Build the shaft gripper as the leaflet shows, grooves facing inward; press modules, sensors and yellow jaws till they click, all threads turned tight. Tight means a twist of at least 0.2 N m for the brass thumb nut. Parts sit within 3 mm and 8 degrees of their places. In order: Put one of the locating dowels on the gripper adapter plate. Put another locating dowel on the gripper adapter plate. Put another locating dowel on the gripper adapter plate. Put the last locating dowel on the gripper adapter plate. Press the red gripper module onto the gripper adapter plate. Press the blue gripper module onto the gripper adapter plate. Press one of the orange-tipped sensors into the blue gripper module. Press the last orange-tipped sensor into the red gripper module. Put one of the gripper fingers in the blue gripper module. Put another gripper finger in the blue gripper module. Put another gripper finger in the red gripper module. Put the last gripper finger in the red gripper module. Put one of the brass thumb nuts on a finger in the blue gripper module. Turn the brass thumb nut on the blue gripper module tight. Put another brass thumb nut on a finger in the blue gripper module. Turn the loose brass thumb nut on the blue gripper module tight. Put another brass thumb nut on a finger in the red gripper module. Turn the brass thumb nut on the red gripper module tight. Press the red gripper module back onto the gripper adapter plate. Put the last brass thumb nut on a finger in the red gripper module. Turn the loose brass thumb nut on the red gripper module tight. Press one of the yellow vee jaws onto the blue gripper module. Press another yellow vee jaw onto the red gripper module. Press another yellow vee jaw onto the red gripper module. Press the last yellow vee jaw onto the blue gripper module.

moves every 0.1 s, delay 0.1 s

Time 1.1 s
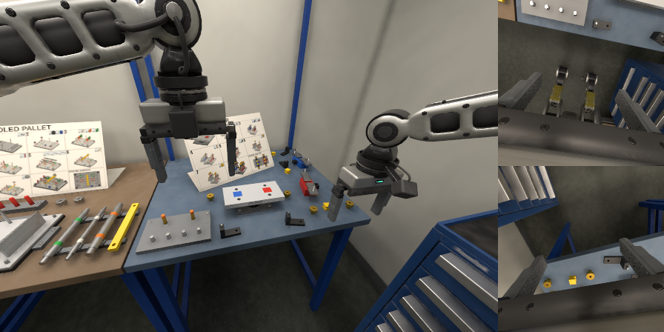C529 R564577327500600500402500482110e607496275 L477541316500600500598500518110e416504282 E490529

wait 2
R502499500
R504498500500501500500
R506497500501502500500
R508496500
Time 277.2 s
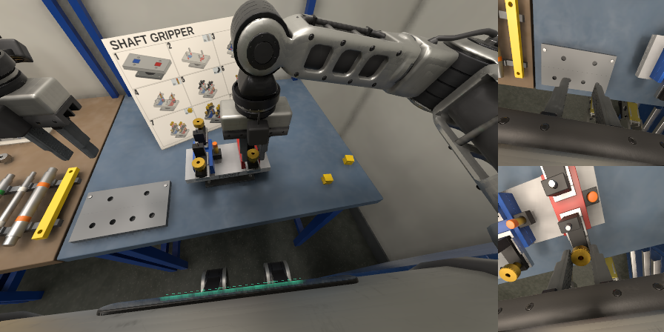C554 R502573310499600501599501490026e574530313 L422561302500600500599500512036e373521251 E494554

R501501500499560501500
R501501500499560501500
R501501500499559500500
R501501500499559500500e501496500
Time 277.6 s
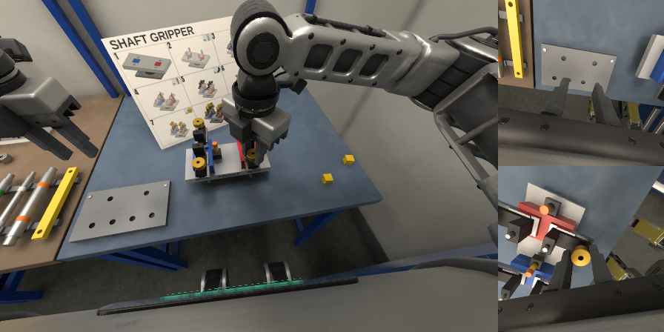C554 R502573310499600501556501417026e574531313 L422561302500600500599500512036e373521251 E494554

R501501500499560500500
R501501500499560500500
R501501500499559500500
R501501500499559501500
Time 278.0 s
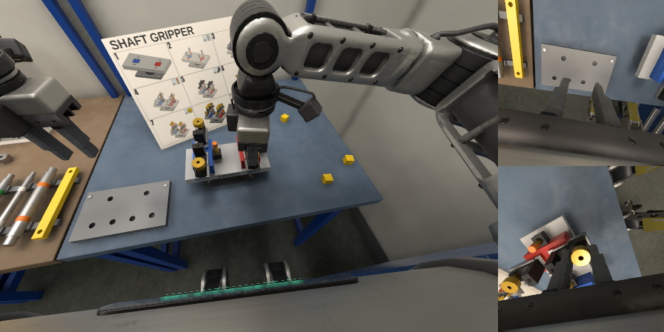C554 R502573310499600501473501404026e574530313 L422561302500600500599500512036e373521251 E494554

R501501500499560501500
R501501500499560501500
R501501500499559500500
R501501500499559500500e501498500
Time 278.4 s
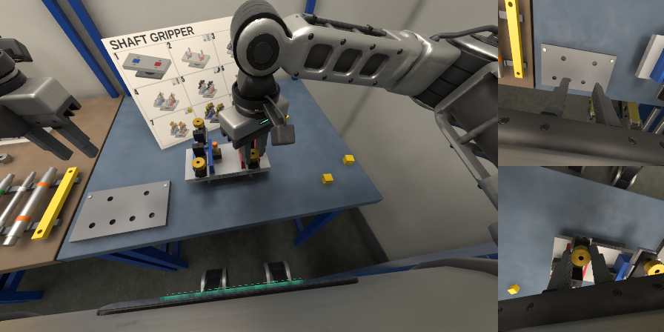C554 R502573310499600501414500450026e574530313 L422561302500600500599500512036e373521251 E494554

R501501500499559501500
R501501500499559501500
R501501500499559501500
R501501500499557501500
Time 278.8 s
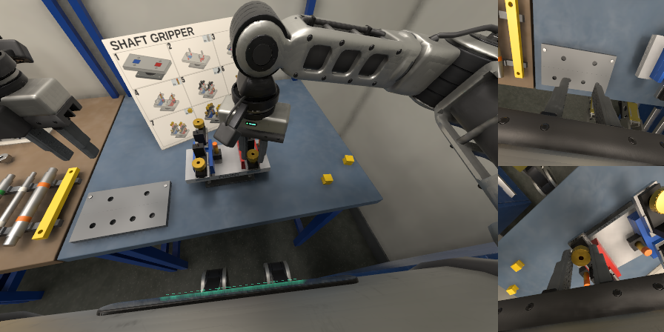C554 R502573310500600501410499543026e574530313 L422561302500600500599500512036e373521251 E494554

R501501500499542501500
R501501500500525501510e503497499
R501501500500512500509 Le500500500
hold
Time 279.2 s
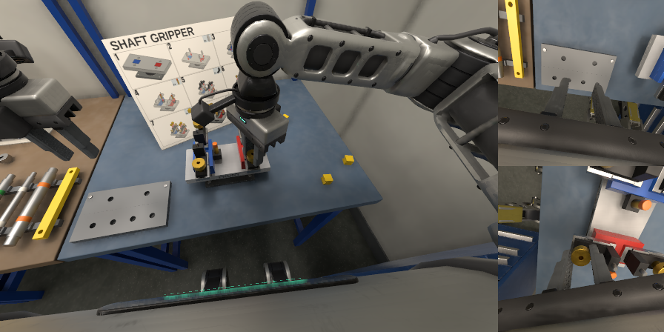C554 R502575310499600501445499583036e574531313 L422562302500600500599500512036e373522250 E494554

hold
hold
hold
hold
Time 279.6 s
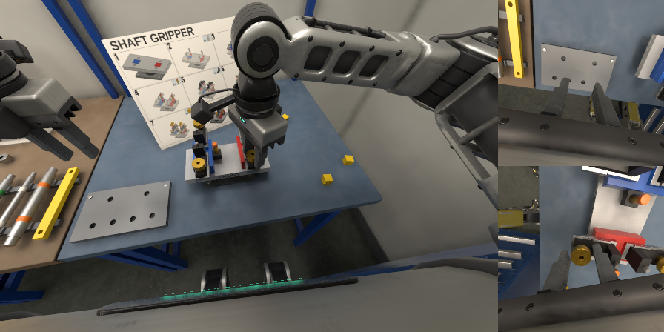C554 R502574310499600501446499584035e574530313 L422561302500600500599500512036e373521251 E494554

R500500500500476500500
R500500500500451500500
R500500500501442500500
R500500500501441500500
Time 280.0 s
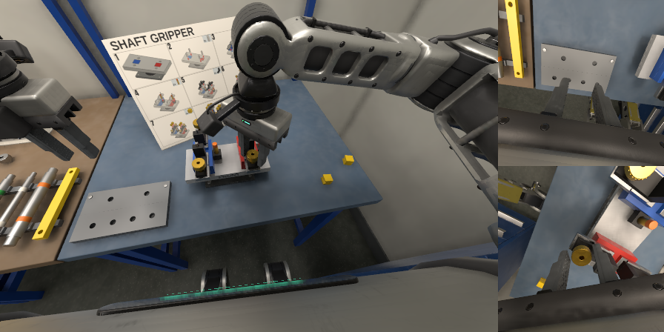C554 R502574310499600501409499542035e574531313 L422561302500600500599500512036e373521250 E494554

R500500500501441500500e501498500
R500500500500441499500
R500500500500441499500
R500500500501441500500
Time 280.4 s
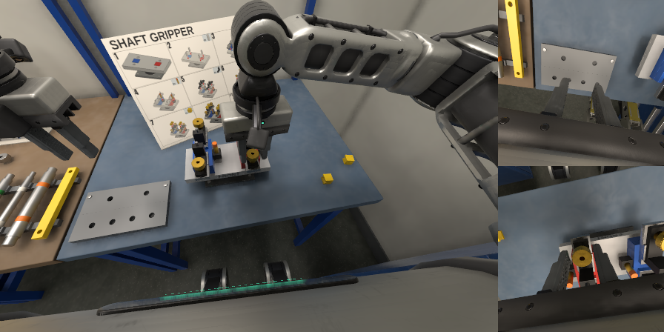C554 R502573310499600500406499467035e574530313 L422561302500600500599500512036e373521251 E494554

R500500500501442500500
R500500500501442500500e501498500
R499500500500441499500
R500500500501441499500
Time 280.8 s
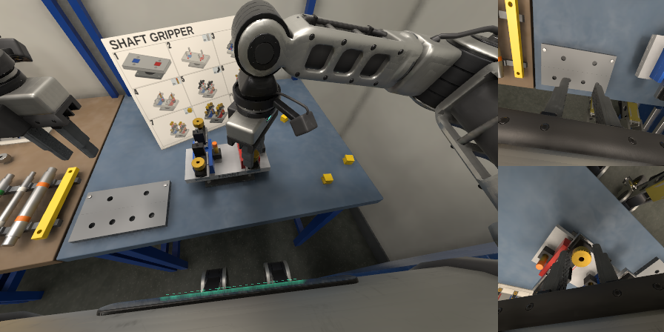C554 R502573310499600500475500403035e574530313 L422561302500600500599500512036e373521251 E494554

R500500500501441500500
R500500500500441500500
R500500500500441499500
R500500500501441500500e501497500
